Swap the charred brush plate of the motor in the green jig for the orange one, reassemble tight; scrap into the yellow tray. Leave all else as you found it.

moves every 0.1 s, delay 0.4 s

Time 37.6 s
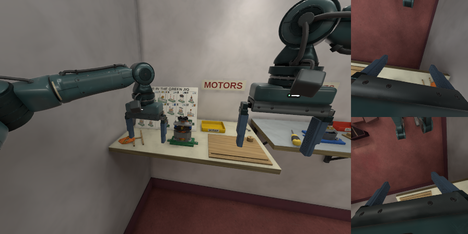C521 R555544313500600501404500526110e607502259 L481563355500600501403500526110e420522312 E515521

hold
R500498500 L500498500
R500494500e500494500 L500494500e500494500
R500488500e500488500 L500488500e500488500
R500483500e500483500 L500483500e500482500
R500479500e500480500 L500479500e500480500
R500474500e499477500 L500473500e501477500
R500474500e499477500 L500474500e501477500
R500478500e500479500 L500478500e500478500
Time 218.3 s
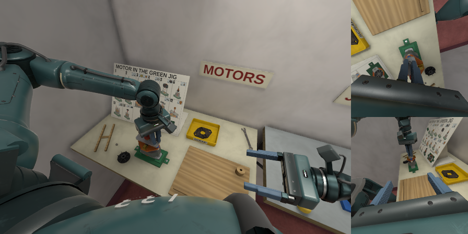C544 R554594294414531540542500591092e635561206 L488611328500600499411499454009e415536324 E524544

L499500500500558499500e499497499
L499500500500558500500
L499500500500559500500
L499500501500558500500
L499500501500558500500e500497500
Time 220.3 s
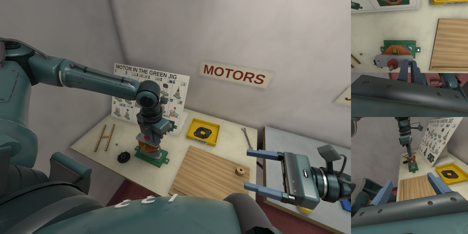C544 R555594294414531540542500591092e635561206 L488612328500600500573500432009e416535324 E524544

hold
L500500500500500500510
L500500500500500500508
hold
hold
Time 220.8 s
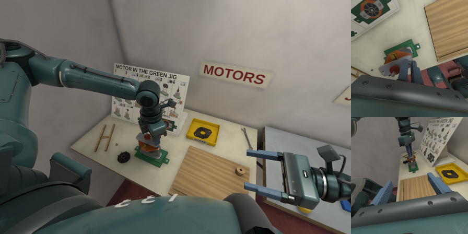C544 R554594294414531540542500591092e635561206 L488612328500600500549500413009e415535324 E524544

L500500500500496500500
L500500500500476500500e501498500
L500500500500454500500
L500500500501443500500
L500500500501442501500e499500500
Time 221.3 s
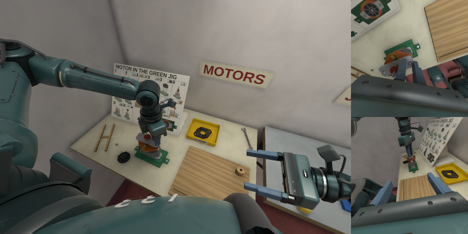C544 R555594294414531540542500591092e635561206 L488612328500600500549500413017e415535324 E524544

L500500500500442501500
L500500500500441500500
L500500500500442500500e500500500
L500500499500442501500
L500500500500442501500
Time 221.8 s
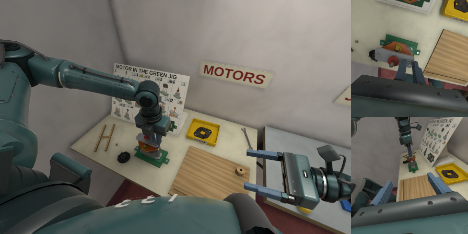C544 R555594294414531540542500591092e635561206 L488611328500600501596500473017e415535324 E524544

L500500500500441500500e500500500
L500500500500441500500
L500500500500442500500
L500500500500442501500e499501500
L500500500500442501500
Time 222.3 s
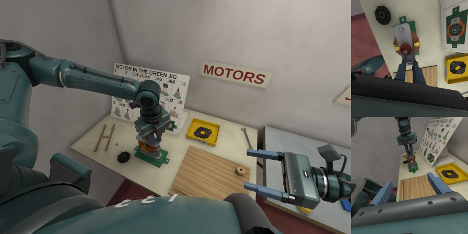C544 R554594294414531540542500591092e635561206 L488611328500600501568500573017e415535324 E524544

L500500500500442501500
L500500500500442500500e501499500
L500500500500442500500
L500500500500441501500
L500500500500441501500
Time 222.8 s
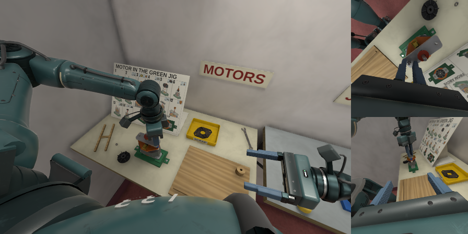C544 R554594294414531540542500591092e635561206 L488611328499600500467500594017e415536324 E524544

L500500500500442500500e498500499
L500500500500442500500
L500500500500441501500
L500500500500441501500e500499500
L500500500501446500483
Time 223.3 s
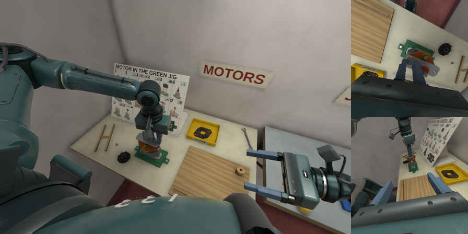C544 R555594294414531540542500591092e635561206 L488611328499600499401499514017e415537324 E524544

L500500500501467500500
L500500500500487500500
hold
L500500500500504500500
L500500500500525500500
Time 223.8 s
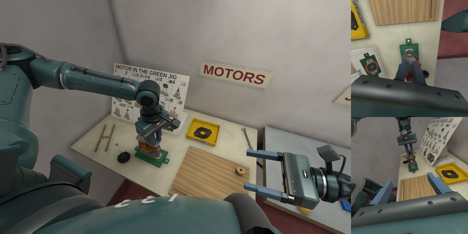C544 R554594294414531540542500591092e635561206 L488612328500600500440500420017e415537324 E524544

L500500500500546500500
L500500500500556500500e503498501
L500500500500558500500
L500500500499558499500
L500500500499558499500e501498500
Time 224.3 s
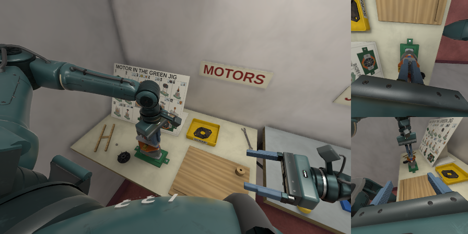C544 R554594294414531540542500591092e635561206 L488612328500600500437500423009e415537324 E524544

L500500500500559499500
L500500500500559500500
L499500500500559500500e500498500
L499500500500559499500
L499500500500559500500
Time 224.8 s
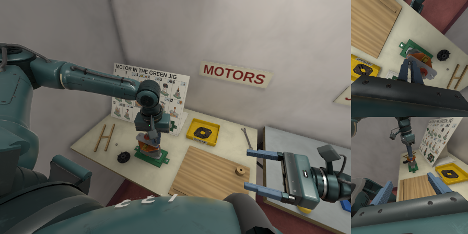C544 R555594294414531540542500591092e635561206 L488611328500600499402500518009e415537324 E524544

L499500501500558500500e500497500
L499500501500557500500
L499500501500558500500
L499500501500559500500e499498500
L499500501500559499500
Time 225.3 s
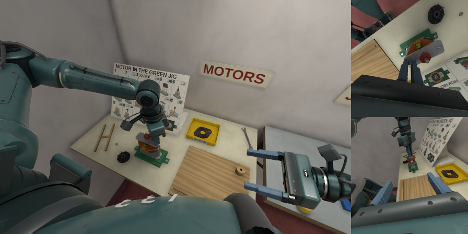C544 R554593294414531540542500591092e635561206 L488611328500600500471500596009e415536324 E524544

L500500501500558499500
L500500501500558500500e502497501
L500500501500558500500
L500500501500559499500
L500500501500558499500e498499499
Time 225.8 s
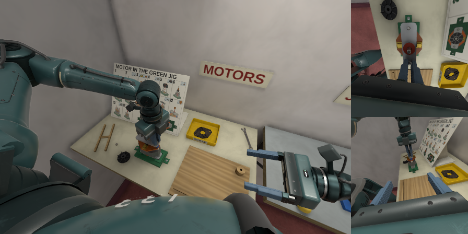C544 R554594294414531540542500591092e635561206 L488611328500600500571500570009e415535324 E524544

L500500501500558499500
L500500501500559499500e501498500
L500500501500554499500
L500500500500534499500
L500500500500512499500
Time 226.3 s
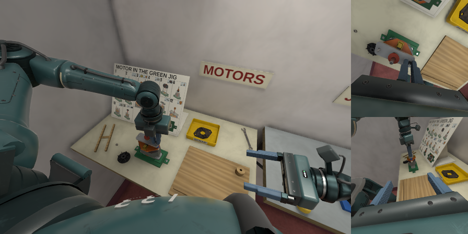C544 R554594294414531540542500591092e635561206 L488612328500600500595500469009e415535324 E524544

hold
hold
L500500501500500500510
L500500501500500500508
hold
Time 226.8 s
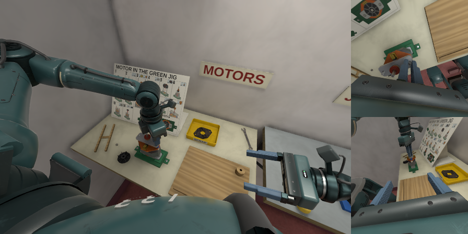C544 R555594294414531540542500591092e635561206 L488612328500600500549500413009e415535324 E524544

L500500499
L500500499500496500500
L500500500500476500500
L500500500500454500500e501499500
L500500500500443501500
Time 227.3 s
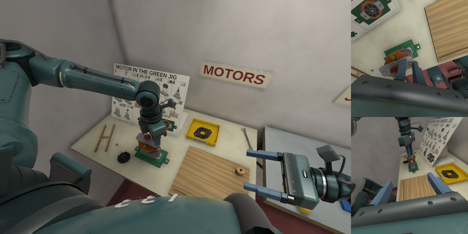C544 R554594294414531540542500591092e635561206 L488612328500600500549500413017e415535324 E524544

L500500500500441501500
L500501500500442500500e499501499
L500500500500442500500
L500499500500442501500
L500499500500441501500e501500501
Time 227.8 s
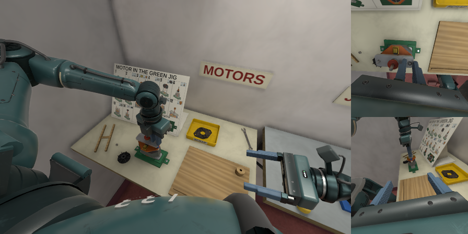C544 R555594294414531540542500591092e635562206 L488612328500600500588500453017e415535324 E524544

L500501500500441501500
L500501500500442501500
L500500500500442501500e499500500
L500500500501442500500
L500500500501441500500
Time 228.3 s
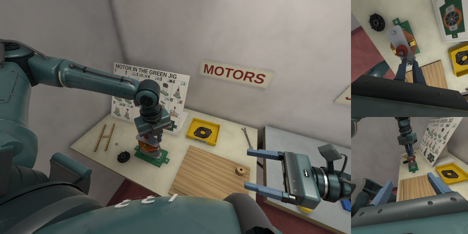C544 R555593294414531540542500591092e635561206 L488611328500600500582500557017e415535324 E524544

L500500500500442500500e500500500
L500500500500442501500
L500500500500441501500
L500500500500442500500e498501499
L500500500500441500500
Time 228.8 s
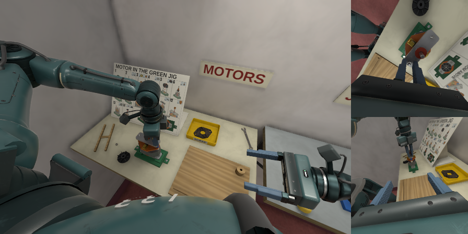C544 R554594294414531540542500591092e635561206 L488611328500600501488499599017e415536324 E524544

L500500500500442500500
L500500500500442501500e501499501
L500500500500442501500
L500500500500442500500
L500500500500442500500e499500499
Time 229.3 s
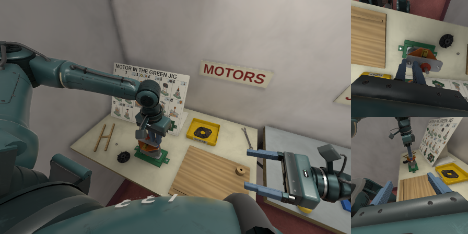C544 R555593294414531540542500591092e635561206 L488611328500600500406500535017e415536324 E524544

L500500500500445500483
L500500500500466500500
L500500500500487500500
L500500500
L500500500500504500500
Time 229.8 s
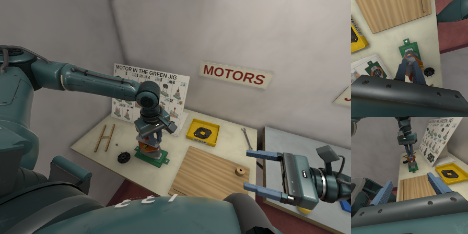C544 R554594294414531540542500591092e635562206 L488612328500600499426500433017e415537324 E524544

L500500500500525500500
L500500500500547500500
L500500500500556500500e502497501
L500500500500558499500
L500500500500558499500
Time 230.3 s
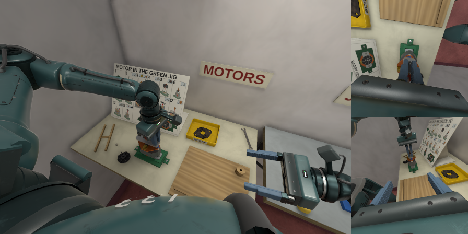C544 R555594294414531540542500591092e635561206 L488612328501600499449500414009e414538323 E524544

L500500500500558499500e500497500
L500500500500558500500
L500500500500558500500
L499500500500559500500
L499500500500559499500e499497499
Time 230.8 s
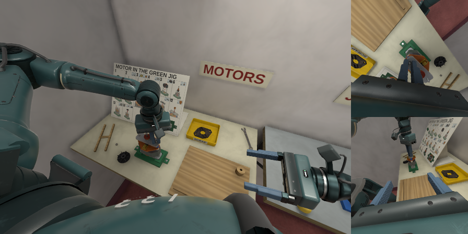C544 R555594294414531540542500591092e635561206 L488612328500600500400500497009e415537324 E524544

L499500500499558499500
L499500500500558500500
L499500501500558500500
L499500501500558500500e501497500
L499500501500559500500
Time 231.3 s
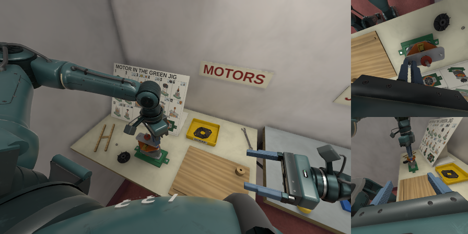C544 R554594294414531540542500591092e635561206 L488612328500600500451500587009e415536324 E524544

L499500501500559500500
L500500501500558499500e501498500
L500500501500558499500
L500500501500558499500
L500500501500558499500e499498499
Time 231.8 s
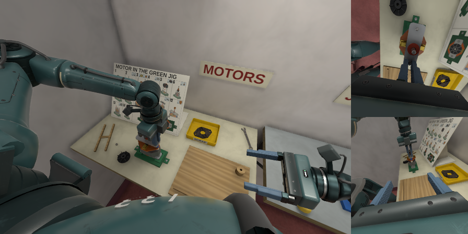C544 R554594294414531540542500591092e635561206 L488612328500600500554500584009e415535324 E524544

L500500501500559499500
L500500501500559499500
L500500501500559499500e500498500
L500500501500555499500
L500500501500534499500
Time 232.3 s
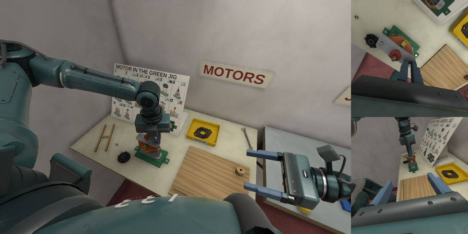C544 R554594294414531540542500591092e635561206 L488612328500600500600500491009e415535324 E524544

L500500501500512499500
hold
hold
L500500500500499500510
L500500500500499500508
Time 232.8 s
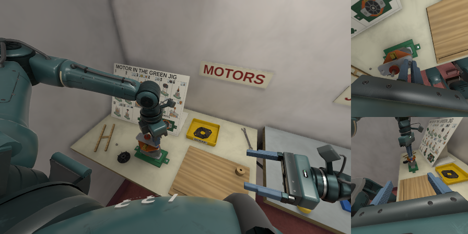C544 R554594294414531540542500591092e635561206 L488612328500600500551500414009e416535324 E524544

hold
hold
L500500500500496500500
L500500500500476500500
L500500500500454500500e501499500
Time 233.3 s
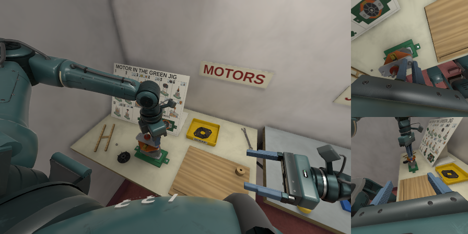C544 R554594294414531540542500591092e635561206 L488612328500600500549500413017e415535324 E524544

L500500500500444501500
L500500500500442501500
L500500500500442501500
L500500500501442501500e499500500
L500500500501441500500
